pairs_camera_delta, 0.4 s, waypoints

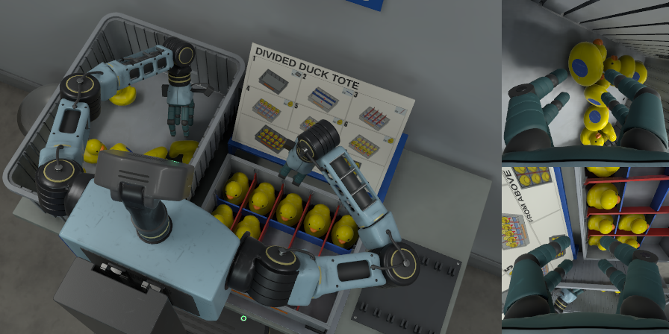R 106 -5 1589, -17 23 96, -43 85 -29, 36, tips 19 -26 131, 19 26 131, -19 26 131, -19 -26 131. L -192 -113 1821, -1 85 53, -9 53 -85, 46, tips 18 32 131, 19 -31 131, -19 -31 131, -19 31 131. Base. Camera 1699, -1 -41 -91

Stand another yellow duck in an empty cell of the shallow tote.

R: grip=+1 thumb thumb_x=+0 thumb_y=+0 thumb_z=+0 index index_x=+0 index_y=+0 index_z=+0 middle middle_x=+0 middle_y=+0 middle_z=+0 ring ring_x=+0 ring_y=+0 ring_z=+0 | L: position x=+0 y=+51 z=+32 grip=+19 thumb thumb_x=+0 thumb_y=+9 thumb_z=+0 index index_x=+0 index_y=-10 index_z=+0 middle middle_x=+0 middle_y=-10 middle_z=+0 ring ring_x=+0 ring_y=+10 ring_z=+0 | base forward=+0 left=+0 turn_left=+0.0
